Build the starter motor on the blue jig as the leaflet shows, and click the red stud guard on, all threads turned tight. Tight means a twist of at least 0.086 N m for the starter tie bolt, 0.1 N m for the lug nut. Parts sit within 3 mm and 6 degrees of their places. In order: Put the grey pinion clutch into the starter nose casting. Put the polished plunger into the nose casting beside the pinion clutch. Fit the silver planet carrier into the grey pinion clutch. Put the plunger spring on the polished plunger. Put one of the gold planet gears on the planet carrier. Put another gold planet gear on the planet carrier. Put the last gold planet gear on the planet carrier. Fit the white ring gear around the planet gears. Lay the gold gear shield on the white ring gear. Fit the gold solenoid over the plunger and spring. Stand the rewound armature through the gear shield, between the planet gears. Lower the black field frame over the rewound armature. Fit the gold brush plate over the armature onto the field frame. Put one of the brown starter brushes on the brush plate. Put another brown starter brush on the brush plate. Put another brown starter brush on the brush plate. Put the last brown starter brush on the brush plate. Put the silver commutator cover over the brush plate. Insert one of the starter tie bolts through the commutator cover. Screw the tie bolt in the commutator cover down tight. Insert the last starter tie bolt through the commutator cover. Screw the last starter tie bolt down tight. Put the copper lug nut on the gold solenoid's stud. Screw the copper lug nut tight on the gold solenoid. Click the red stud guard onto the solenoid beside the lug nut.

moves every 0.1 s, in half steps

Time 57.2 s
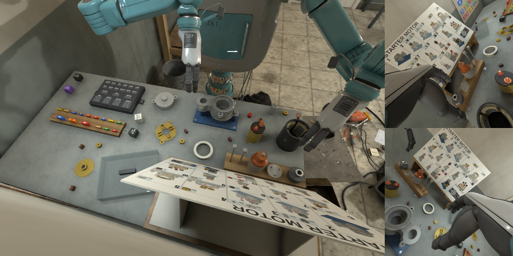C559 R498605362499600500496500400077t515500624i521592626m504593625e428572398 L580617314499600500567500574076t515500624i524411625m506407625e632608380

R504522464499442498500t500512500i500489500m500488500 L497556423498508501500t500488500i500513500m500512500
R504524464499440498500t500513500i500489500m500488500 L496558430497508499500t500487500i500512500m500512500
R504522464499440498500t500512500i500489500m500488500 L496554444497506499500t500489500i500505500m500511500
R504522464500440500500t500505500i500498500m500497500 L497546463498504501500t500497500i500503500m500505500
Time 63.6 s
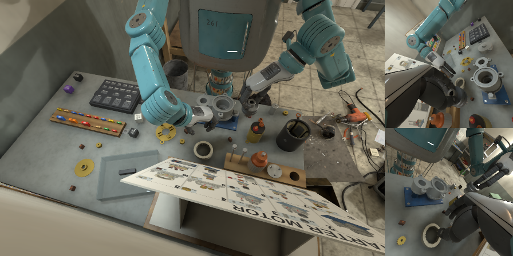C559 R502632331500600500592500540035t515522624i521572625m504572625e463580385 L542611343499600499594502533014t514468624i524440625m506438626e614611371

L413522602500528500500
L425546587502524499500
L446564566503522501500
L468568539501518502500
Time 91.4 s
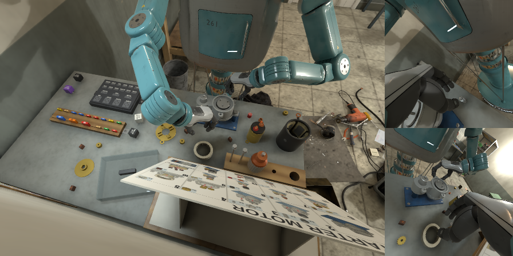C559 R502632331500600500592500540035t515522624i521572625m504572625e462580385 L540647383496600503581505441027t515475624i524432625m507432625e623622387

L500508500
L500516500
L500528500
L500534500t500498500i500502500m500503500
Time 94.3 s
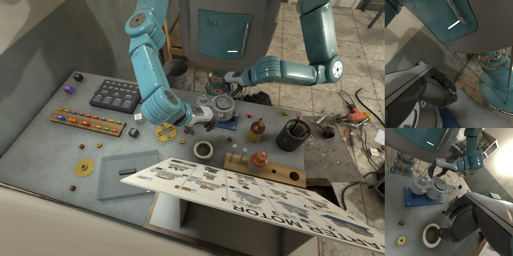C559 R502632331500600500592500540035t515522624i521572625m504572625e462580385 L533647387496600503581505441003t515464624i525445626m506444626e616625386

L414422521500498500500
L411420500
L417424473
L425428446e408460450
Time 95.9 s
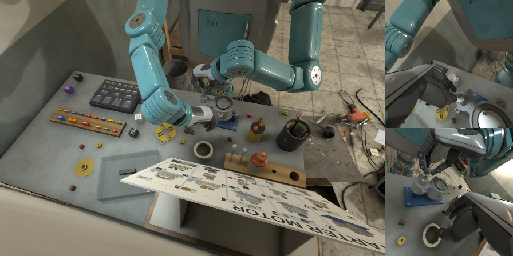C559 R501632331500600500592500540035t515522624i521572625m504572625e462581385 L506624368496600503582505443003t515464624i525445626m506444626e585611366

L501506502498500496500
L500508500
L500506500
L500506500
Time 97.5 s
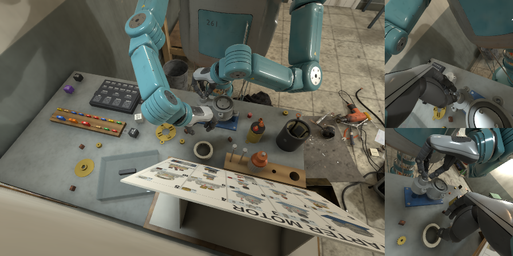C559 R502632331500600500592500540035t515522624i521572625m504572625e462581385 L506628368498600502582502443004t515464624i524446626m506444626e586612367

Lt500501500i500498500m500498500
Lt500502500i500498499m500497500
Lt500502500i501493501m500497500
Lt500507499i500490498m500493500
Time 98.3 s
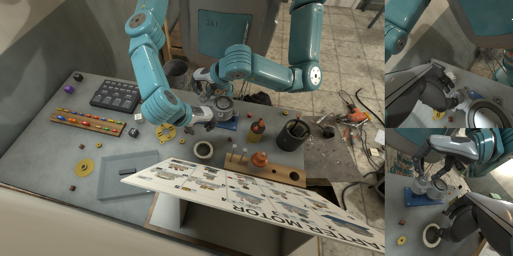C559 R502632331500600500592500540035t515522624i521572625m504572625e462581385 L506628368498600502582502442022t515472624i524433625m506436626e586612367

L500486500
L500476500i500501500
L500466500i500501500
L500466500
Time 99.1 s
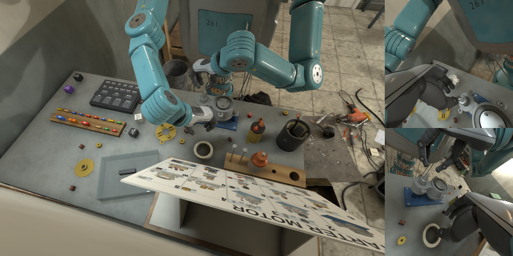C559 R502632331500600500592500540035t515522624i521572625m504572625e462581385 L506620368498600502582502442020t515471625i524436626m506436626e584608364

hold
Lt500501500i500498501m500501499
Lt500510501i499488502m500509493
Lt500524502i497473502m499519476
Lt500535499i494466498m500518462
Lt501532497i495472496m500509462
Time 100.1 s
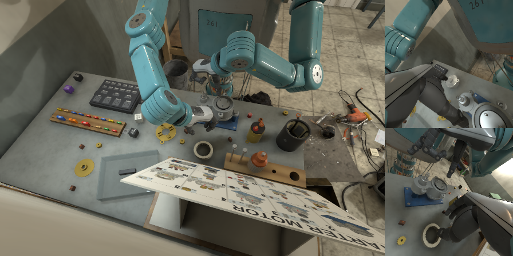C559 R502632331500600500592500540035t515522624i521572625m504572625e462581385 L506620368498600502582502442071t515512623i516395624m506456575e584608364

L509496500500498500500t500490501i499505501m500500499
L522486500500494500500t500484501i499511501
L549486500500492500500t500485501i500512501
L576496500500488500500t500488500i500509499
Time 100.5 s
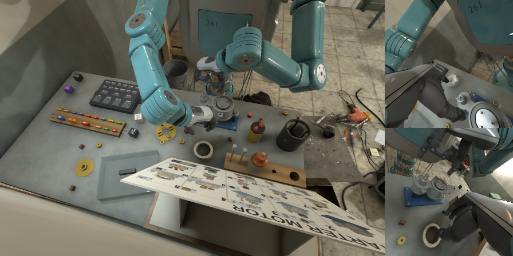C559 R501632331500600500592500540035t515522624i521572625m504572625e462581385 L511618368498600501584502445052t516498624i515406626m506456574e589609364

L600510499500484500500t500487500i500510499
L614520500500482500500t500486500i500512500
L621528499500482500500t500487500i500513500
L621534499502482499500t500491500i500513500
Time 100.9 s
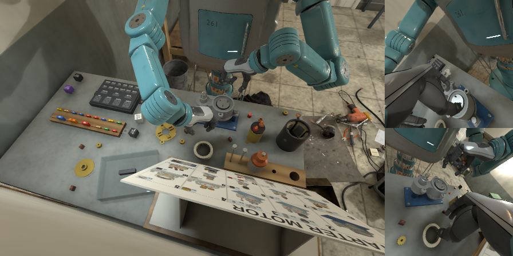C559 R502632331500600500592500540035t515522624i521572625m504572625e462581385 L534621368497600501590503456030t515483624i515420625m506456574e612612371

L619538500502482499500t500500499i500502500
L619540500501482497500t500496499i500505499m500500498
L619542500499480498500t500499500i500503500m501500500e620468596
L619546500499480498500t500500501i500502500m500501500
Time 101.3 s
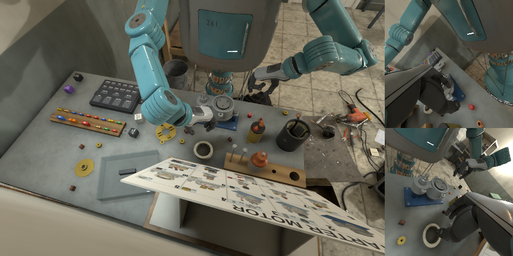C559 R502632331500600500592500540035t515522624i521572625m504572625e462581385 L555628368497600501594503467023t515479624i515426625m506456573e639609389

L608546501501484497500t500496500i500506500m500500499
L592542500501486497500t500501500i500499500m499500500e578420575
L578540499500486500500t500496499i500504499e557428563
L576542500500486500500t500501500i500499500m500500501e535464565
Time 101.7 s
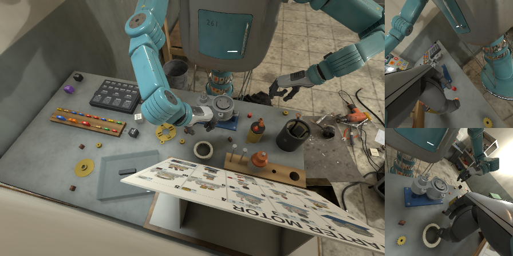C559 R502632331500600500592500540035t515522624i521572625m504572625e462581385 L576637368498600500598502479020t515478624i515429625m506457573e656594406

L575548502502488499500e517504570
L566548502501488497500e504522561
L546544502501490497500e499520543
L523530502e500510522
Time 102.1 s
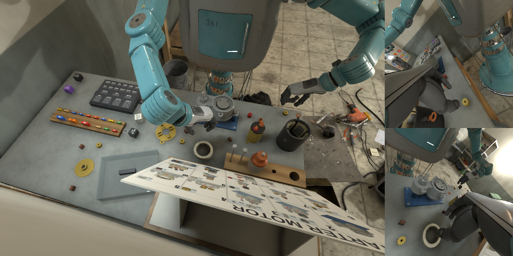C559 R502632331500600500592500540035t515522624i521572625m504572625e462581385 L590646368498600500599502487020t515478624i515429625m506457574e658596418

L507514501499498498500
L502504499
hold
hold
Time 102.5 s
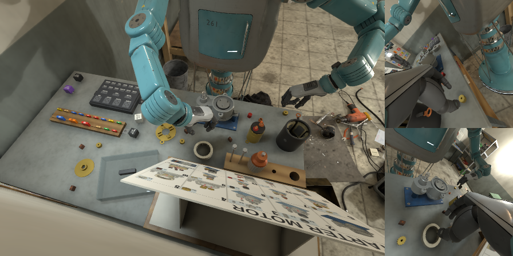C559 R502632331500600500592500540035t515522624i521572625m504572625e462581385 L592649368498600500599502489020t515478624i515429625m506457574e658597419

L498508501
L498516501
L501526502
L501534502t500498500i500501500
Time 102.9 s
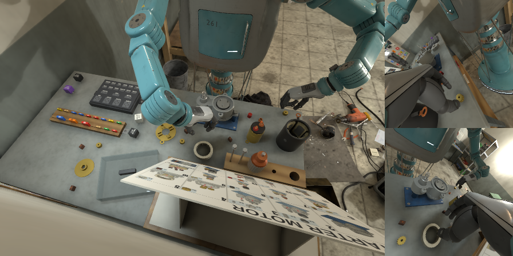C559 R502632331500600500592500540035t515522624i521572625m504572625e462581385 L592653368498600500599502489020t515478624i515429625m506457574e658598419

L498538501
L498534501t500494499i500505499m500500499
L500528500t500498500i500502500m500500501
L500518500t500498500i500502500m500499500
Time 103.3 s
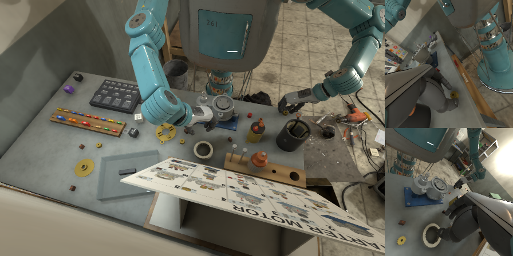C559 R502632331500600500592500540035t515522624i521572625m504572625e462581385 L592660368498600500599502489015t515474624i516432625m506457574e656600419

L500510500t500501501i500499501m500500501
Lt500499500i500501500
Lt500495499i500505499m500500498
Lt500501500i500501500m500499500
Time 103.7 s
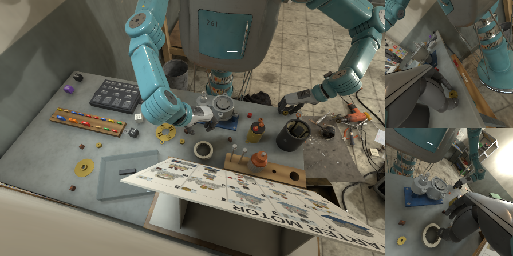C559 R502632331500600500592500540035t515522624i521572625m504572625e462581385 L592661368498600500599502489012t516472624i516434625m506457573e656601419

Lm500500501
Lt500498501i500502501
hold
Lt500495500i500505500
Lt500495500i500506500
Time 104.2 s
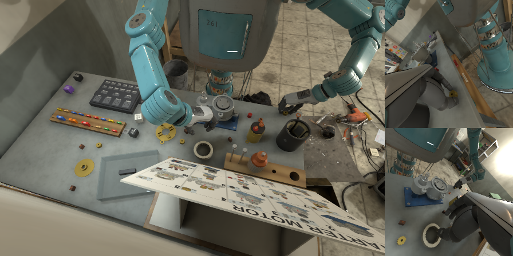C559 R502632331500600500592500540035t515522624i521572625m504572625e462581385 L592661368498600500599502489009t516470625i516436626m506457575e656601419

Lt500495500i500506500
Lt500499499i500502499
Lt500494498i500506498m500500498
Lt501489496i502510496m500500497
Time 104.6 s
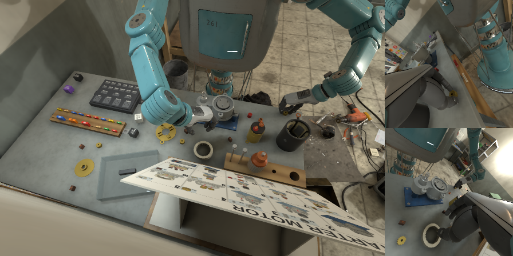C559 R502632331500600500592500540035t515522624i521572625m504572625e462581385 L592661368498600500599502489007t515469625i516438626m506457575e656601419

Lt501486496i502512496
Lm500500497
L500490500m500500497
L500474500m500500497
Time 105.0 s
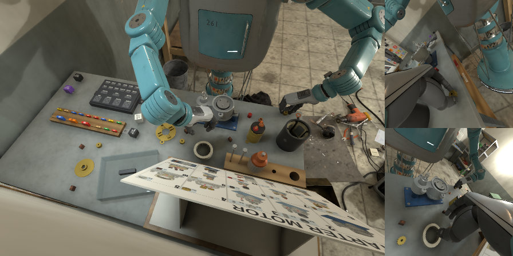C559 R502632331500600500592500540035t515522624i521572625m504572625e462581385 L592660368498600500599502489005t515468624i516439625m506456570e656601419

L487452497502504499500m500500497
L466430495503508501500
L444422490500510500500t502487496m500500497e502464438
L428428491500510500500e488490432
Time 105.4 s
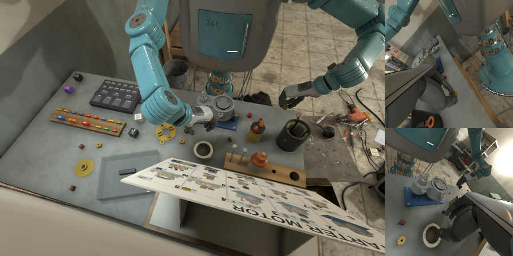C559 R502632331500600500592500540035t515522624i521572625m504572625e462581385 L586648367499600501599502484005t515468624i516439625m507456567e657596412

L420438489500510500500m500500497e466534432
L409444488501510502500e440566425
L399448486499512503500m500499498
L388452483499512503500
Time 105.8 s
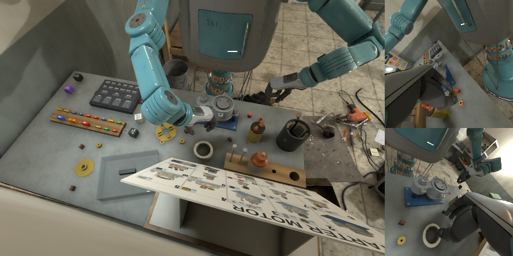C559 R502632331500600500591500540035t515522624i521572625m504572625e462580385 L570637366499600501598501478005t515468624i516439625m507456565e646605397

L379456483498512501500
L374462481498512501500
L372468482498514501500
L377480484501512502500
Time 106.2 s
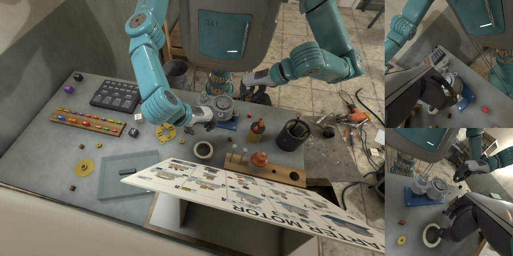C559 R502632331500600500592500540035t515522624i521572625m504572625e462580385 L542628362499600501595501468005t515468624i516439625m507455564e621613377

L392492485501510502500
L419506490498508501500
L447518493498506501500
L473520496499504503500
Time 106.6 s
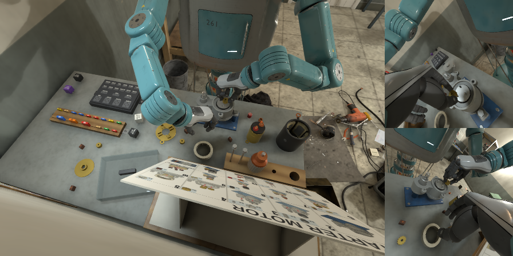C559 R501632331500600500592500540035t515522624i521572625m504572625e462580385 L524629360499600501592501462005t515468624i516439625m507455564e604613370

hold
hold
hold
hold
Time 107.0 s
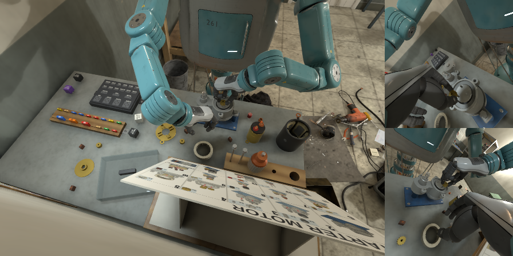C559 R502632331500600500591500540035t515522624i521572625m504572625e462580385 L523630359498600501592502461005t515468624i516439625m507455564e603614370

L501502502
L502504504502500499500t503487496m500500499
L502506504
L501506502
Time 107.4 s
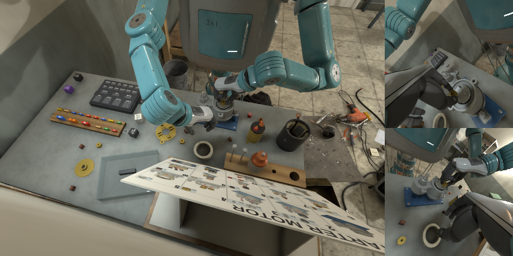C559 R502632331500600500592500540035t515522624i521572625m504572625e462580385 L523631360499600502592502461005t516468624i516439625m507455563e604614370

L500506500
L500506500
L500506500
L500506500
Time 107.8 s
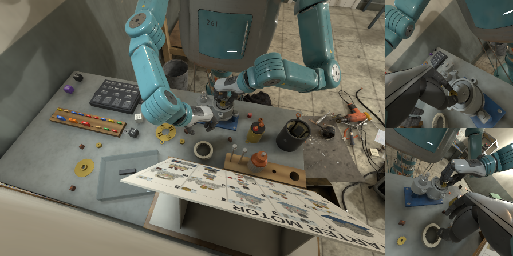C559 R502632331500600500592500540035t515522624i521572625m504572625e462580385 L523632360499600502592502461005t516468624i516439625m507455563e604615371

L500508500
L500510500
L500508500
L500508500
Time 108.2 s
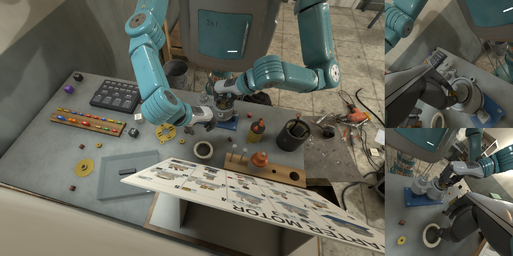C559 R502632331500600500592500540035t515522624i521572625m504572625e462580385 L523634360499600502592502461005t516468624i516439625m507455563e604615371

L500506500
L500506500
hold
hold
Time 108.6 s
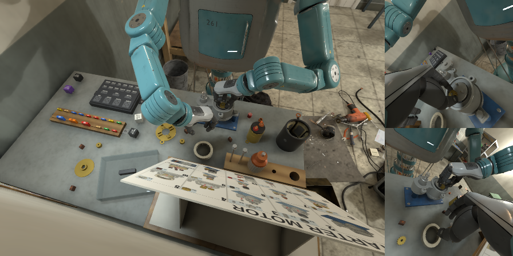C559 R502632331500600500592500540035t515522624i521572625m504572625e462580385 L523635360499600502592502461005t516468624i516439625m507455563e604616372

Lt502488497
Lt501494499i501505499
Lt500501500i500499500
hold
Lt500502500i500499500
Lt500502500i500498500
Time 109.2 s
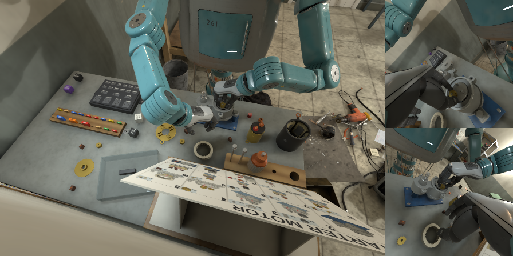C559 R502632331500600500592500540035t515522624i521572625m504572625e462581385 L523635360499600502592502461008t516470624i516437625m507455563e604616372

Lt500503500i500497500
Lt500503500i500497500
Lt500503500i500497500m500501505
Lm500501506
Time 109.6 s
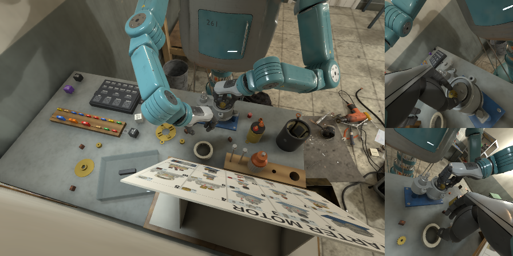C559 R502632331500600500592500540035t515522624i521572625m504572625e462580385 L523635360499600502592502461013t515473624i516434625m507456564e604616372

Lm500500506
L500490500m500500503
L500474500m500500502
L500456500i499500500m500500502
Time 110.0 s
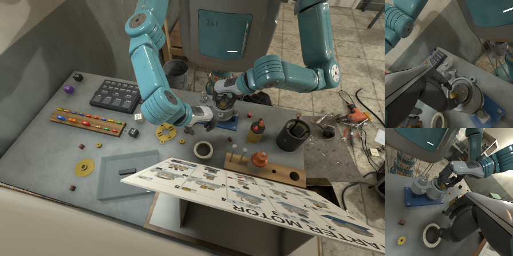C559 R502632331500600500592500540035t515522624i521572625m504572625e462580385 L523633360499600502592502461014t515474624i516433625m507456570e604615371

L500442500m500500502
L500442500m500500502
L500454500m499500502
L500474500m499500502
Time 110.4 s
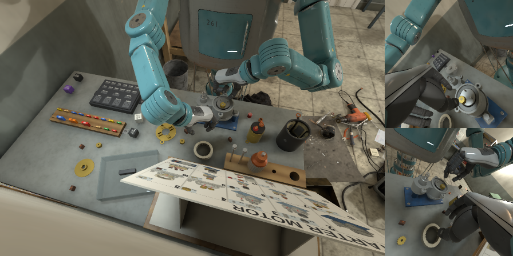C559 R501632331500600500592500540035t515522624i521572625m504572625e462580385 L523622360499600501592502461014t515474624i515432625m507457572e602610367

L500490500m500500502
hold
hold
L500498500
R500498500 Le495506498
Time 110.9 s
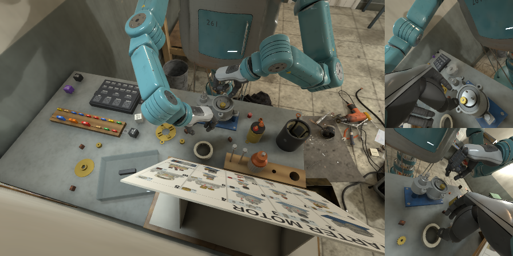C559 R502632331500600500592500540035t515522624i521572625m504572625e462581385 L523620360499600502592502461014t515474624i515432625m507457574e602610366

hold
Re482514496 L500500500e493514490
Re477520494 L500498500e491516482
Re473526491 Le489520479
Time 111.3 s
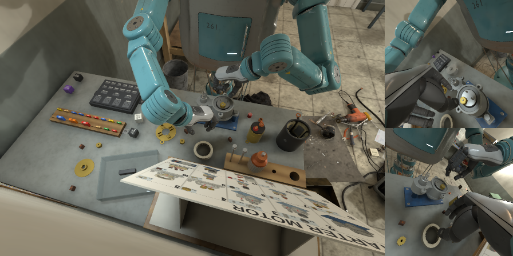C559 R502632331500600500592500540035t515522624i521572625m504572625e459583384 L523620360499600502592502461014t515474624i515432625m507457574e600613365

R500496500e476524492 Le488518477
Re475528490 Le487522475
Re477528489 Le486524473
Re478528488 Le484524472
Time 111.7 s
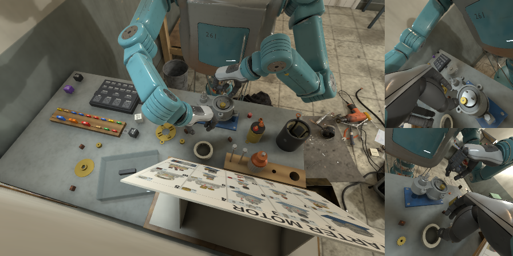C559 R502632331500600500592500540035t515522624i521572625m504572625e454589383 L523620360499600501592502461014t515474624i515432625m507457574e598617360

Re480528488 Le484522472
Re480528488 Le483520471
Re482528487 Le484520472
R500500500e487524488 Le485518474
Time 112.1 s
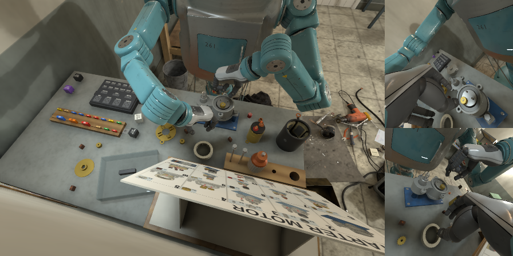C559 R502631331500600499592500540035t515522624i521572625m504572625e450595380 L523620360499600501592502461014t515474624i515432625m507457574e595622354

Re490520489 L500500500e487514479
R500500500e491516491 Le489512483
R500502500e495514494 L500502500
R499504498e498510496
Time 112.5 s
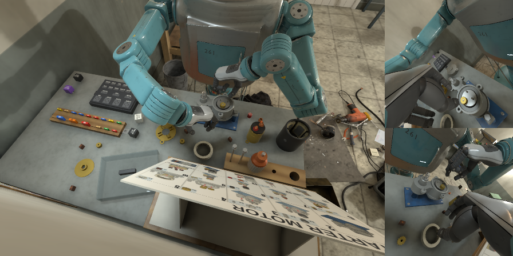C559 R501632331500600500592500540035t515522624i521572625m504572625e448598378 L523620360499600501592502461014t515474624i515432625m507457574e593624350

R500502500 L500502500
hold
hold
hold
hold
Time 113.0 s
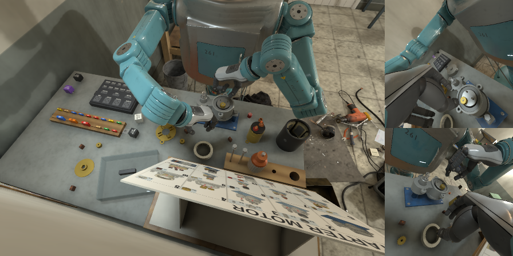C559 R501632331500600500592500540035t515522624i521572625m504572625e448599378 L523620360499600501592502461014t515474624i515432625m507457574e592625350

Rt500495501i499506501m500495497
Rt500485502i498517502m500482485
Rt500474501i496526500m501472465
Rt500472498i495526497m502478458
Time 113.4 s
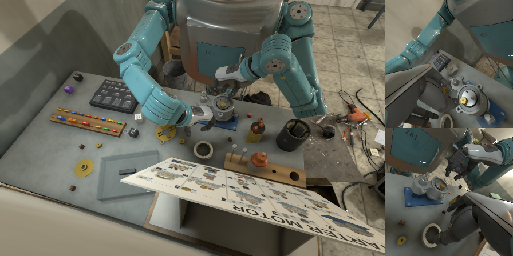C559 R501632331500600500592500540054t515502626i518594627m505548600e448599378 L523620360499600502592502461014t515474624i515432625m507457574e592625350

Rt500480497m501492470
Rm501500484
Rm500500493
hold
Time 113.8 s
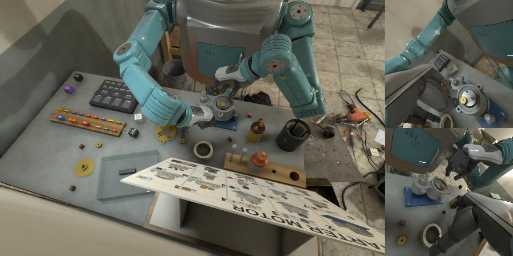C559 R502632331500600500592500540072t515488623i515605624m506545576e448599378 L523620360499600502592502461014t515474624i515432625m507457574e592625350

Rt500505501i500496501m500499498
R494506501500506500500t500511501i500488501 L507500487e514492497
R484512504500516500500t500515501i500484501 L519502470499498498500e536482495
R470522506500530500500t500513500i500487500 L533504445499494498500e561468496
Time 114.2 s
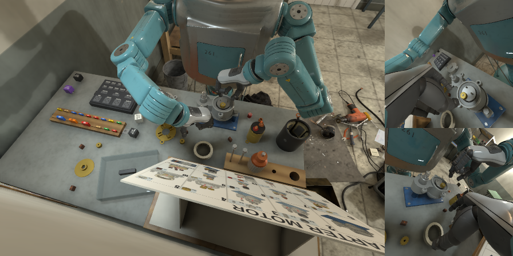C559 R499633332500600500594500533051t515501624i515591625m506544574e445600379 L526621356499600501592501462014t515474624i515432625m507457574e596623350

R458530510501540497500t500512500i500488500 L547506425499492498500e566470502
R451538514501550497500t500513500i500487500 L557510408500492500500e558482509
R446544514501556497500t500514500i500487500 L563518399500492500500
R451548514501554497500t500512500i500490500 L561528404499490498500
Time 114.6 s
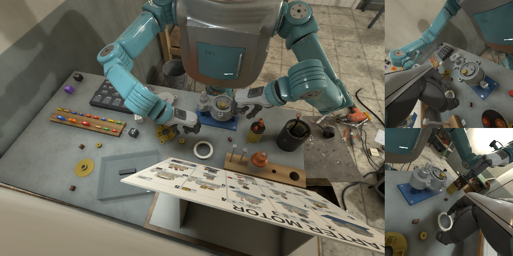C559 R489642334501600500600499497028t515516624i515576625m506544574e429607388 L538623337499600502595501468014t515474624i515432625m507457574e608619351

R461546511501546497500t500508500i500495500 L554534417498492496500
R472538507500536500500t500501500i500497500 L537538441497494499500
R484528504500526500500t500502500 L520538465497494499500
R495518503500516500500t500503499i500495499 L509528487
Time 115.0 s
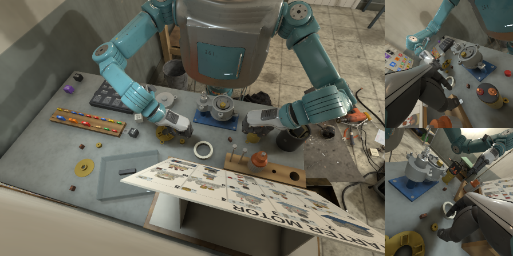C559 R484649336502600500596498474022t515521624i515572625m506543574e420612396 L544631326500600501596500472014t515474624i515432625m507457574e612620353

R498508501t501500500i499500500
Rt500503500i500497500 L500502500
Rt501511498i501490498m500500497
Rt500500501i500501500m501500500
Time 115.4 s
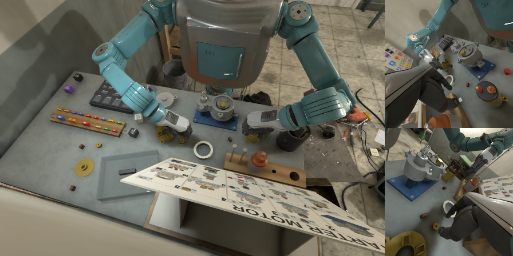C559 R484649336502600499596498472012t516528623i516565624m506543573e419613397 L545632326501600500596500472014t515474624i515432625m507457574e613621353

R500502500t500497501m500500501 L500500500
R501508502i499506501
R501518502t500498500
R501530502
